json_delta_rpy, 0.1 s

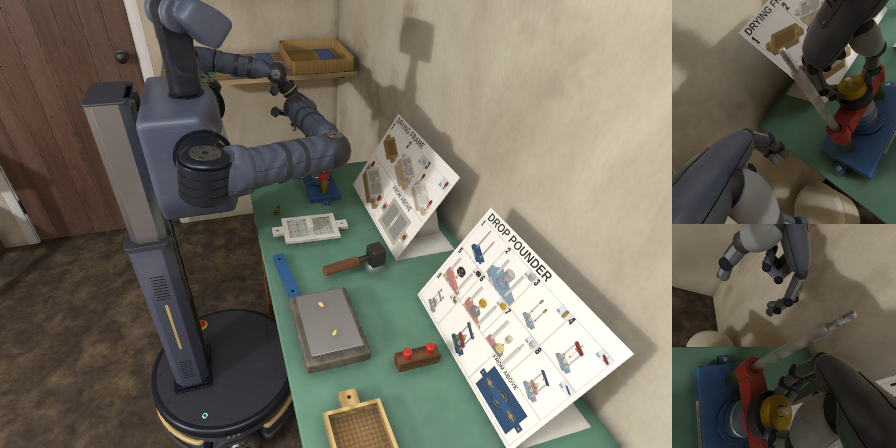R 429 271 139, 11 -12 -99, 73 68 0, 33, tips 15 18 124, 23 66 126, 6 66 125, -10 43 56, -22 42 51. L 420 442 151, 0 0 -100, -90 43 0, 70, tips 14 -4 124, 24 -89 125, 6 -89 125, -10 -40 66, -22 -39 60. Base. Camera 116 -995 837, 23 76 -61, 96 -27 2

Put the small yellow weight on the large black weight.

{"right": {"position": {"x": 0.1, "y": 0.2, "z": 0.6}, "grip": 0.20, "thumb": {"thumb_x": -0.5, "thumb_y": -7.6, "thumb_z": 1.0}, "index": {"index_x": 0.5, "index_y": 4.5, "index_z": 1.0}, "middle": {"middle_x": 0.0, "middle_y": 3.5, "middle_z": 1.0}}}
